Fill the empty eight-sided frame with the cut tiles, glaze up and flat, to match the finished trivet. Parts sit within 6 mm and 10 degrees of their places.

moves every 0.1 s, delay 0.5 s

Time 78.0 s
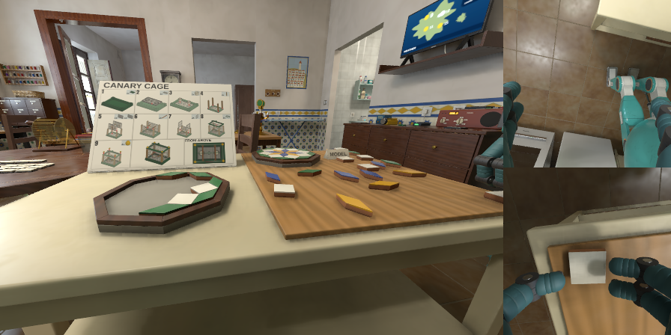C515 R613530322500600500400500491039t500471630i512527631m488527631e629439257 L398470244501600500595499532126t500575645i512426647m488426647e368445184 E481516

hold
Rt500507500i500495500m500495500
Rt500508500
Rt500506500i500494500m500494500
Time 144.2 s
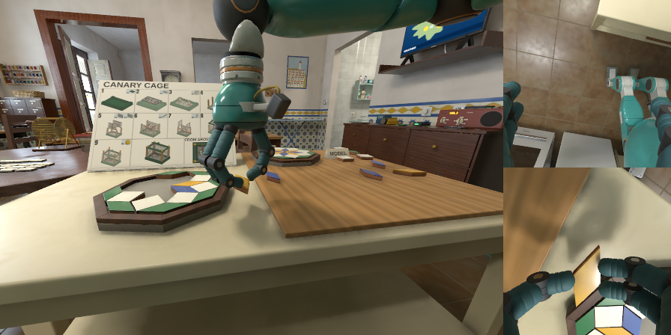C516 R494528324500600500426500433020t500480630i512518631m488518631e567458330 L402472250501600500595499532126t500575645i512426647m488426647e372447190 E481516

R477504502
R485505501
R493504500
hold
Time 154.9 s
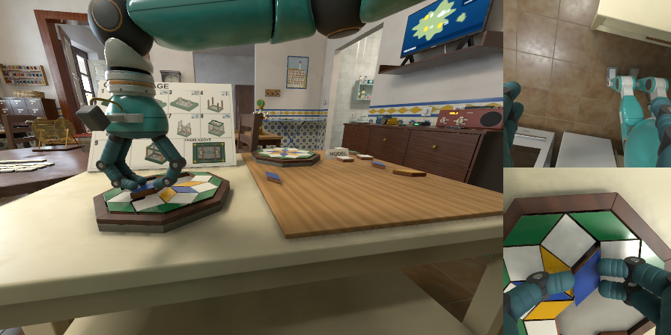C516 R459532327500600500400500506020t500480630i512518631m488518631e533463327 L402472250501600500595499532126t500575645i512426647m488426647e372447190 E481516

hold
R500500500t500503499i500498499m500497499
Rt500500501i500499500m500499500
Rt500498500i500502500m500502500
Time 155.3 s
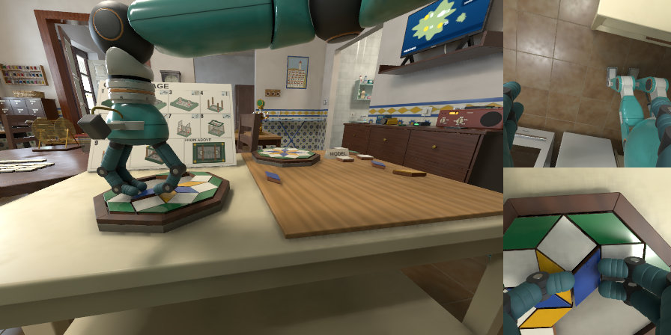C516 R459534327500600500400500505020t500480630i512518631m488518631e532464327 L402472250501600500595499532126t500575645i512426647m488426647e372447190 E481516

Rt500497500i500503500m500503500
Ri500504500m500504500
hold
hold
hold
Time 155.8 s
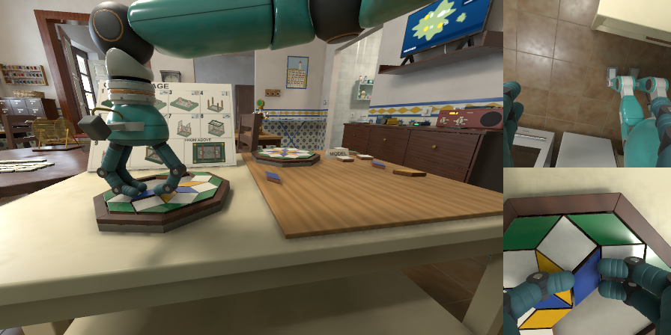C516 R459534327500600500400500505021t500480630i512517631m488517631e532464327 L402472250501600500595499532126t500575645i512426647m488426647e372447190 E481516

R500496500t500501500
R500490500
R507488502500499500500t500500499
R518491504500497500500
R530495508500495500500t500499500
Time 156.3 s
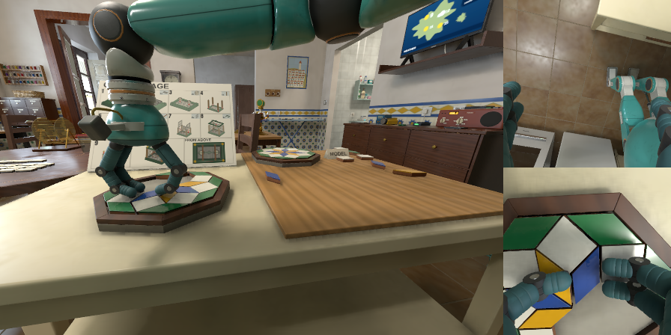C516 R459534327500600500400500505027t500477630i512521631m488521631e532464327 L402472250501600500595499532126t500575645i512426647m488426647e372447190 E481516

R538498510500493500500e536492507
R544499512500492499500e542494506
R548499513500492500500e546496504
R551501513500492500500
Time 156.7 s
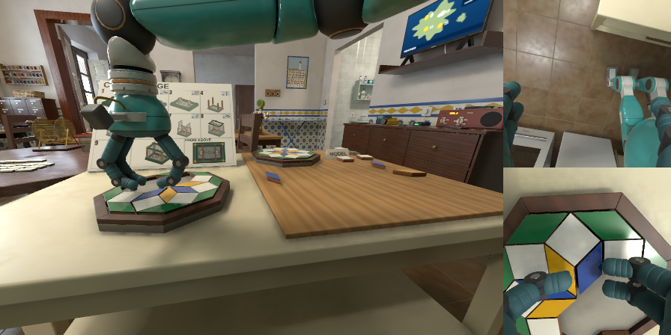C516 R462530327500600500400500503027t500478629i512521631m488521631e536462328 L402472250501600500595499532126t500575645i512426647m488426647e372447190 E481516

R551500514500492500500
R550501513500492499500
R550500514500492499500
R550500513500492500500e544495489
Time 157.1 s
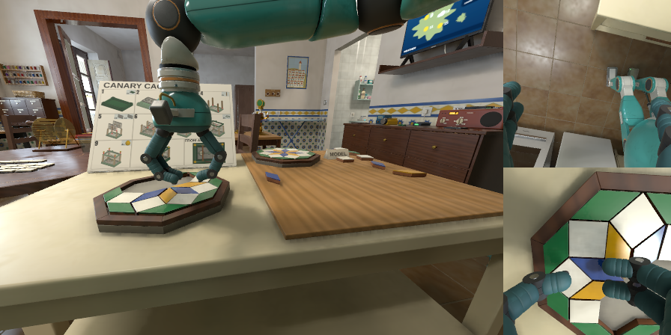C515 R476528327500600500400500492027t500477630i512521631m488521631e550458325 L398470244501600500595499532126t500575645i512426647m488426647e368445184 E481516

R551500513500492500500e543492486
R550500513500492500500
R550500514500491499500
R550500514500491499500
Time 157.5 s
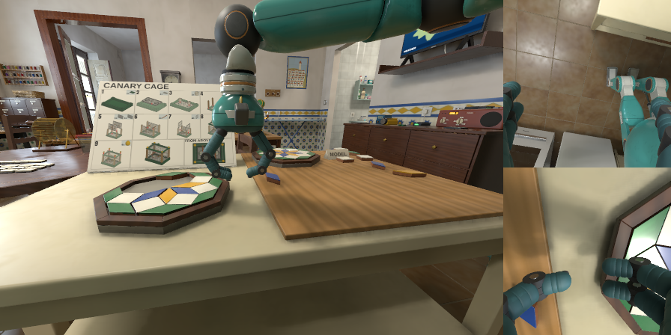C515 R495528332500600500402500481027t500477630i512521631m488521631e566458324 L398470244501600500595499532126t500575645i512426647m488426647e368445184 E481516

R550500513500492500500
R551500514500492500500
R551500514500492500500
R550500514501492500500e524492478
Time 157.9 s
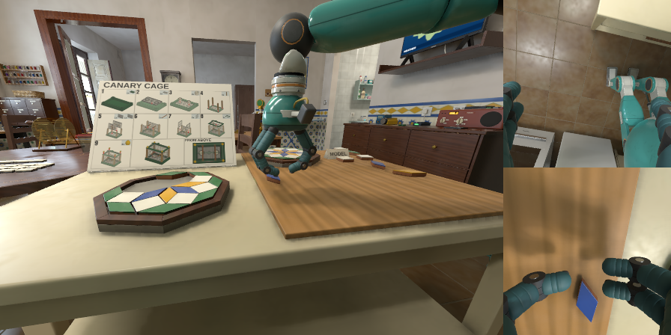C516 R524530344500600500405500468027t500477630i512521631m488521631e594457321 L402472250501600500595499532126t500575645i512426647m488426647e372447190 E481516

R550500514501492499500
R550500513500491499500
R550501513500491500500
R550500514500492500500
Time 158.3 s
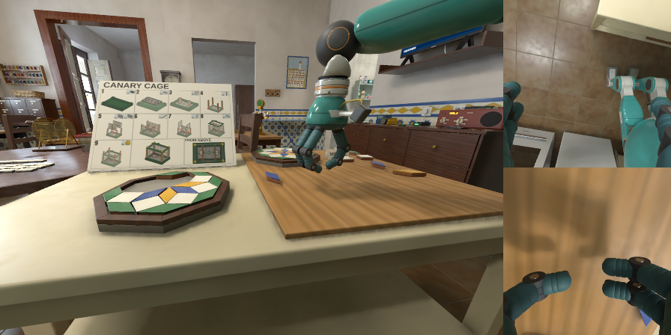C516 R544530348500600500409500458027t500477630i512521631m488521631e606456314 L402472250501600500595499532126t500575645i512426647m488426647e372447190 E481516

R550500514500492500500
R549500513501491500500
R547500513501491499500
R542501512500492499500
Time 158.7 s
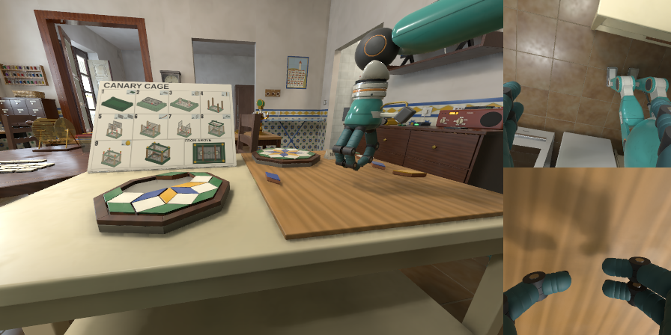C515 R564528350500600500416500445027t500477630i512521631m488521631e614451297 L398470244501600500595499532126t500575645i512426647m488426647e368445184 E481516

R535502510500492500500
R527503507501493500500
R520505505501494499500
R512504503500496499500
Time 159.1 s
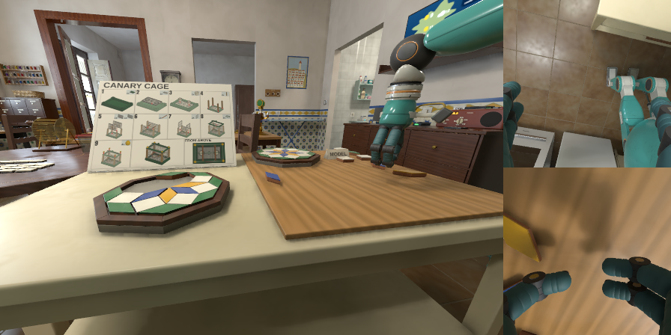C515 R585528355500600500424500435027t500477630i512521631m488521631e618450291 L398470244501600500595499532126t500575645i512426647m488426647e368445184 E481516

hold
hold
hold
R499505500
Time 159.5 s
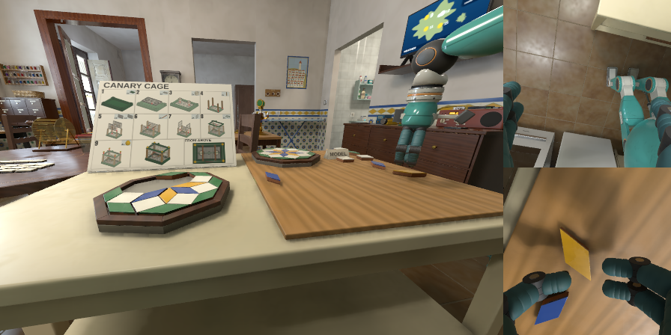C515 R598529359500600500431500428027t500477630i512521631m488521631e619450290 L398470244501600500595499532126t500575645i512426647m488426647e368445184 E481516

R499510500
R499511499
R499508500
R500504500
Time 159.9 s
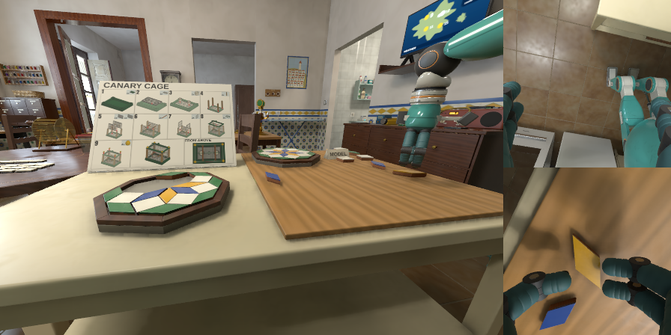C515 R599530359500600500432500427027t500477630i512521631m488521631e619451290 L398470244501600500595499532126t500575645i512426647m488426647e368445184 E481516

hold
hold
Rt500505500i500495500m500495500
hold
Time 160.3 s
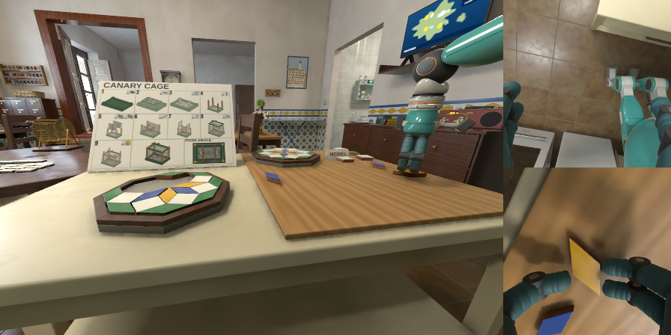C515 R599533359500600500432500427027t500477630i512521631m488521631e619451291 L398470244501600500595499532126t500575645i512426647m488426647e368445184 E481516

Rt500505500i500495500m500494500
Rt500501500m500497500
R500501500t500501499i500498499m500498499
Rt500503497i500497498m500497498
R500500500t500505496i500496497m500496497
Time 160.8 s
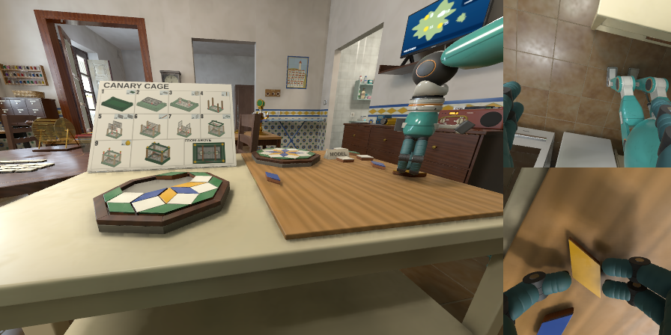C515 R599534359500600500432500427026t500478630i512521631m488521631e619452291 L398470244501600500595499532126t500575645i512426647m488426647e368445184 E481516

R500494500t500505497i500496498
R498487500t500506497i500495498m500495498
R489484498500499500500
R479485495500497500500
R467489493500495500500
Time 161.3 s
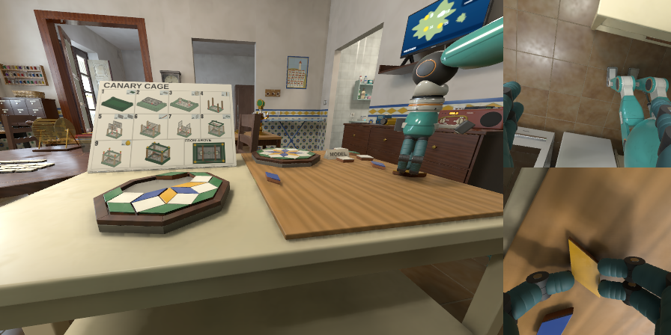C515 R599534359500600500432500427020t500480630i512517631m488517631e619452291 L398470244501600500595499532126t500575645i512426647m488426647e368445185 E481516

R458493491500494500500
R452497490500493500500e491498511
R449499489500493500500
R447500489500494500500
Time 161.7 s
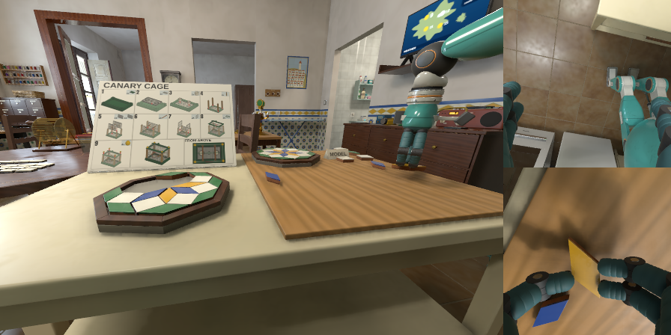C515 R594528358500600500434500425020t500480630i512517631m488517631e619450290 L398470244501600500595499532126t500575645i512426647m488426647e368445185 E481516

R447500488499494501500
R447500488499493501500
R447500489500493500500
R447500489500493500500
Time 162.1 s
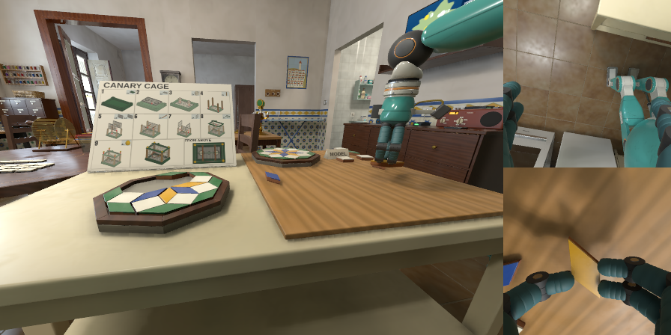C515 R574526354500600501441501419020t500480630i512517631m488517631e616450294 L398470244501600500595499532126t500575645i512426647m488426647e368445185 E481516

R447500489500493500500e471502524
R447500488500494500500e468501524
R447499488500494501500
R447500489500493501500
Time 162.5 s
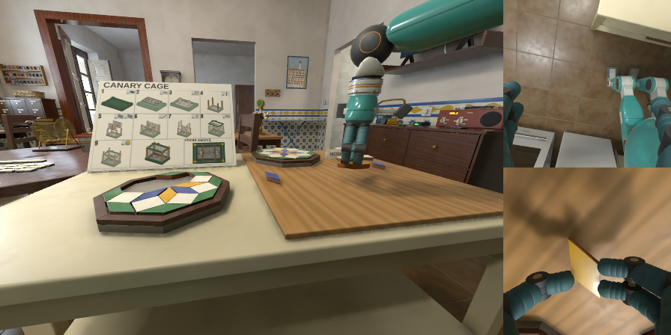C515 R554526349500600500448500414020t500480630i512517631m488517631e610452301 L398470244501600500595499532126t500575645i512426647m488426647e368445185 E481516

R448500489500493500500
R447500489500493500500
R447500489500494500500
R447500489500494500500e453503514
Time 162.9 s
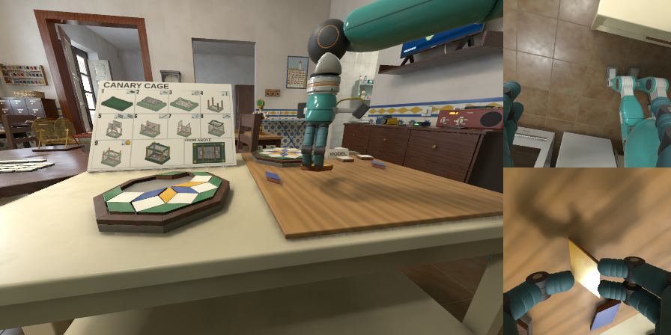C516 R532528349500600500458500409020t500480630i512517631m488517631e599456318 L402472250501600500595499532126t500575645i512426647m488426647e372447190 E481516

R447500489500493501500e453500510
R447500488500493501500
R447499488500493501500
R448501488500494500500
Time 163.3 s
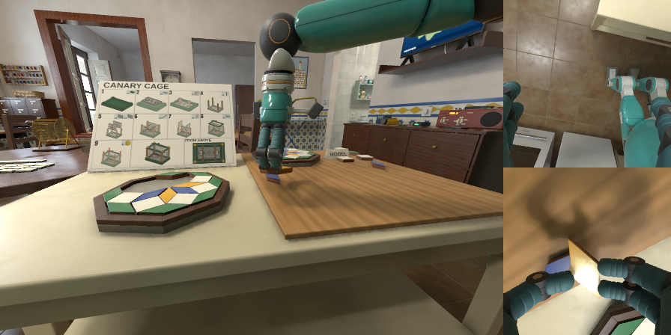C515 R505526339500600500467500405020t500480630i512517631m488517631e577457322 L398470244501600500595499532126t500575645i512426647m488426647e368445185 E481516

R448499490500494500500
R450500489500493500500e450503495
R453501490500493500500e453502492
R460502491501493501500e460504491
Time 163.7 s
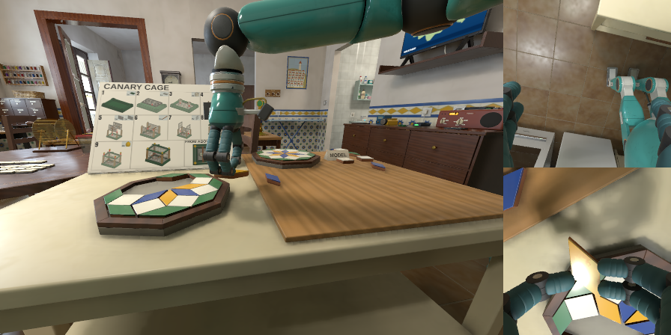C515 R482528334500600500477500403020t500480630i512517631m488517631e555459325 L398471244501600500595499532126t500575645i512426647m488426647e368445184 E481516

R466502493501494501500e467503490
R476506495500495501500e476504492
R485506497500496500500
R493503499
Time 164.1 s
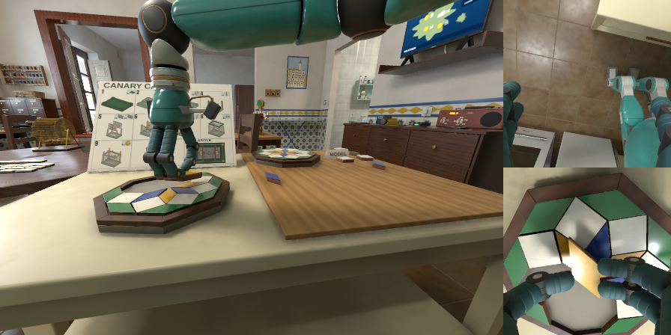C515 R463527331500600499486500401020t500480630i512517631m488517631e539460324 L398471244501600500595499532126t500575645i512426647m488426647e368445184 E481516

hold
R500500500
hold
hold
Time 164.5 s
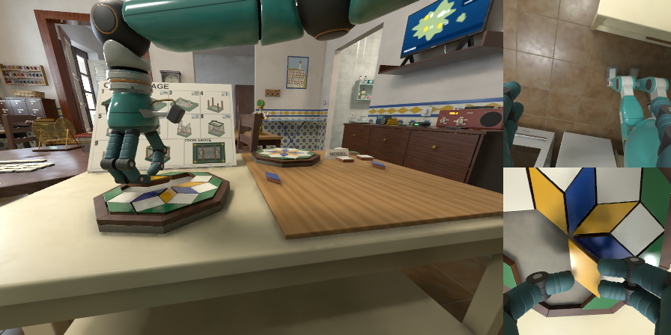C515 R449528328500600500495500400020t500480630i512517631m488517631e523462320 L398470244501600500595499532126t500575645i512426647m488426647e368445185 E481516

R500502501500501500500
R500504501
R500507501500501500500
R500508500
R500507499
R500505499500499500500
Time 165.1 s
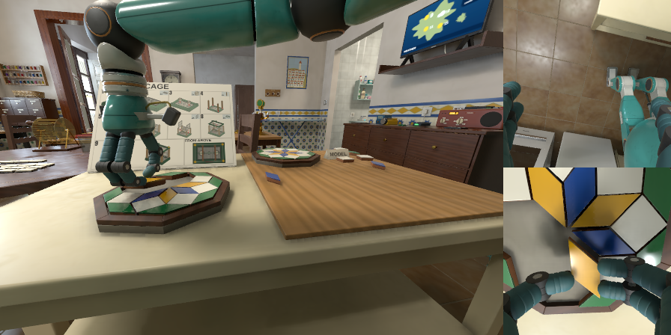C515 R449529328500600500495500400020t500480630i512517631m488517631e522462319 L398470244501600500595499532126t500575645i512426647m488426647e368445184 E481516

hold
hold
hold
Rt500503498i500498499m500498499
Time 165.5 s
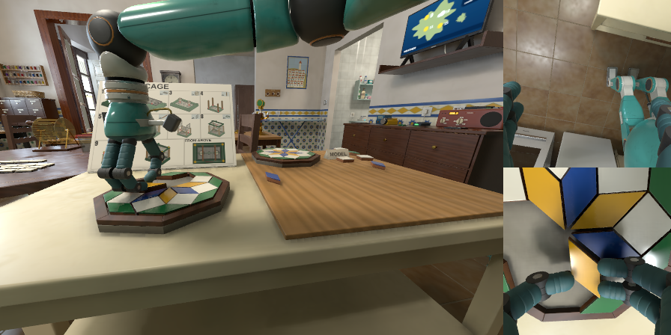C515 R449532328500600500494500400020t500480630i512517631m488517631e522464319 L398470244501600500595499532126t500575645i512426647m488426647e368445184 E481516

Rt500499500i500499500m500499500
Rt500498500i500502500m500502500
Rt500497500i500503500m500503500
Ri500504500m500505500
Rt500499500m500503500
hold
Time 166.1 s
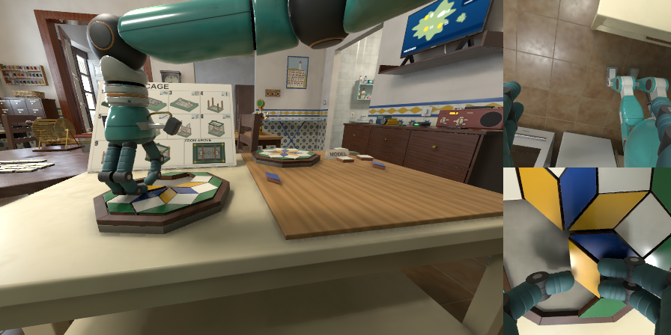C515 R449533328500600500495500400021t500480630i512517631m488517631e522464319 L398470244501600500595499532126t500575645i512426647m488426647e368445184 E481516

hold
R500497500
R500490500t500501500
R501481500500501500500
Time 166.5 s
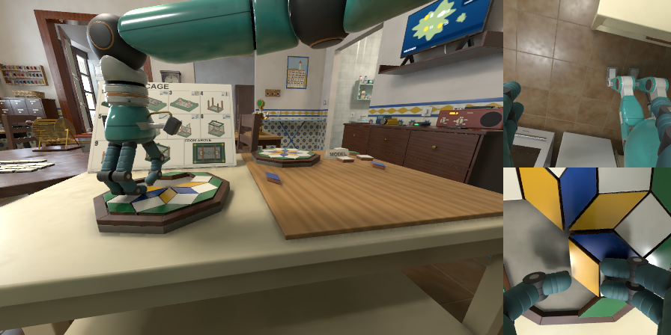C515 R449533328500600500495500400027t500477629i512521631m488521631e522464319 L398470244501600500595499532126t500575645i512426647m488426647e368445184 E481516

R502474500500503500500
R507468500500505500500
R513462501500508500500e514476503
R523462504500509500500
R535469506500510500500
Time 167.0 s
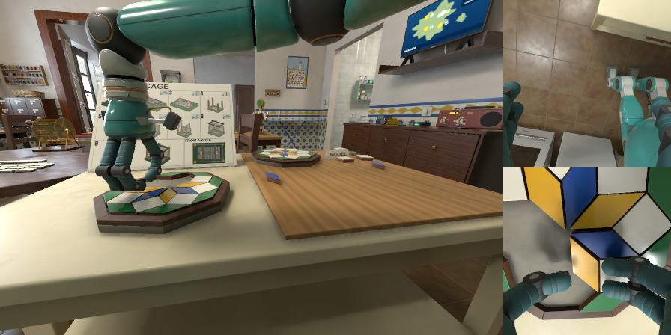C515 R449530328500600500494500400027t500477629i512521631m488521631e522463319 L398470244501600500595499532126t500575645i512426647m488426647e368445184 E481516

R546479507499510500500
R552491508499510500500e549493508
R554499509499510499500e552494505
R554501509500510499500
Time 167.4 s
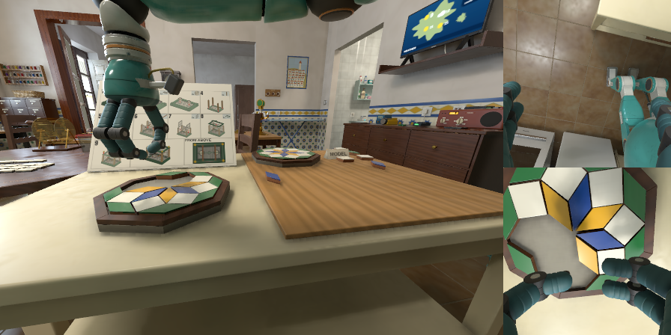C515 R454513329500600501484501401026t500478629i512521631m488521631e529453321 L398470244501600500595499532126t500575645i512426647m488426647e368445185 E481516

R554500508500510500500
R554500509500509500500
R554501509499509499500
R554500509499510499500e547496487
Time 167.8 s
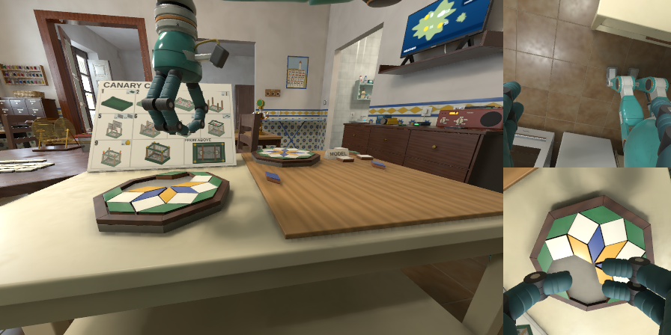C516 R480510337500600500469500405026t500478629i512521631m488521631e554451329 L402472250501600500595499532126t500575645i512426647m488426647e372447190 E481516

R554500509500510500500e548496483
R554500509500510500500e546496480
R553501508500510500500
R553500508500510500500
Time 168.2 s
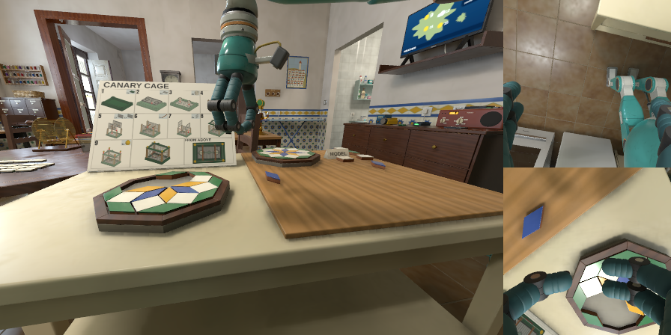C516 R503510341500600500456500410026t500478629i512521631m488521631e577451327 L402472250501600500595499532126t500575645i512426647m488426647e372447190 E481516

R554500509500509499500
R553500509500509499500
R553500509500510500500
R553500509500510500500
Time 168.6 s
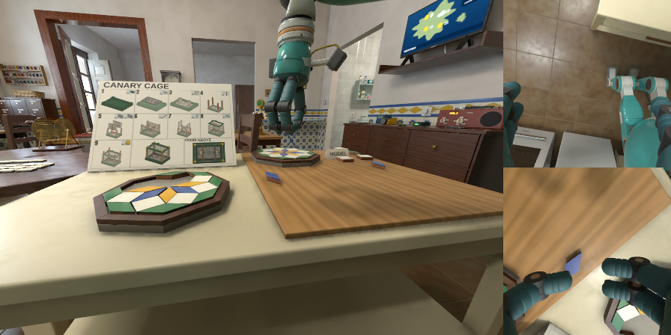C516 R527510344499600500442500418026t500478629i512521631m488521631e597450318 L402472250501600500595499532126t500575645i512426647m488426647e372447190 E481516

R554500509500510500500
R553500509500510500500
R553500509500509499500
R554500509500509499500
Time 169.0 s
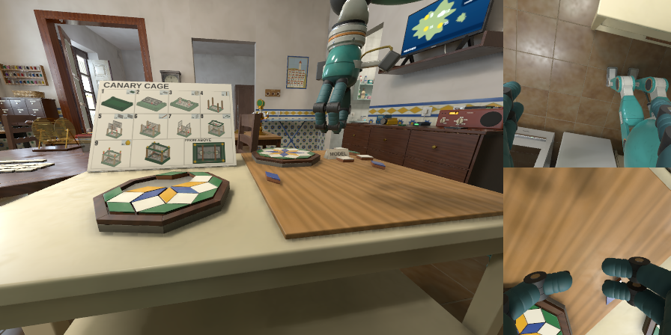C516 R547510347500600500433500426026t500478629i512521631m488521631e609449309 L402472250501600500595499532126t500575645i512426647m488426647e372447190 E481516

R554500508500510500500
R553500508500510500500
R552500509500510500500
R550500509500510500500
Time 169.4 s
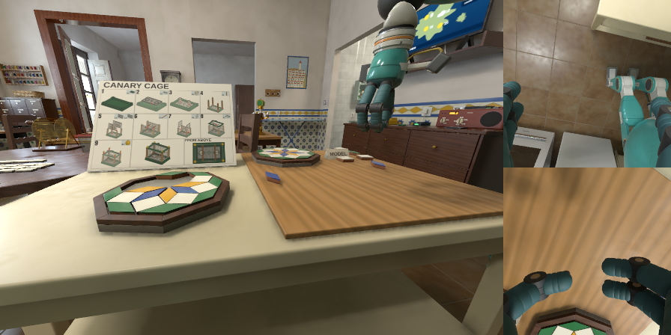C516 R573510351500600500421500438026t500478629i512521631m488521631e622448294 L402472250501600500595499532126t500575645i512426647m488426647e372447190 E481516

R545500507500510499500
R538501506500510499500
R529500505500509500500
R521500504500506500500
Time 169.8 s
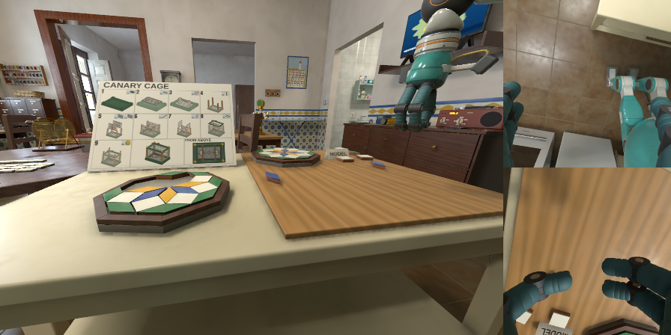C516 R597510355499600500413499450026t500478629i512521631m488521631e627447286 L402472250501600500595499532126t500575645i512426647m488426647e372447190 E481516

R513500502500504499500
hold
R501500500
hold
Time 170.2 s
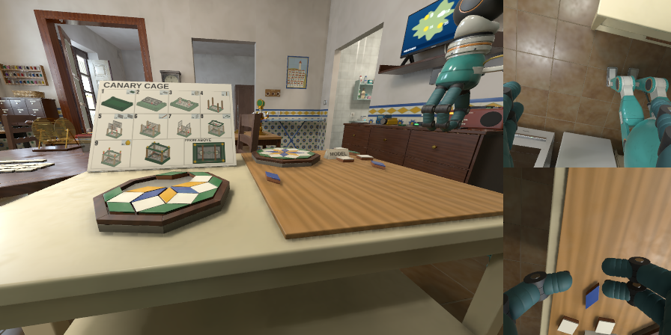C516 R614510357499600500407499464026t500478629i512521631m488521631e628446284 L402472250501600500595499532126t500575645i512426647m488426647e372447190 E481516

hold
B500499501
B501496504
B502491508
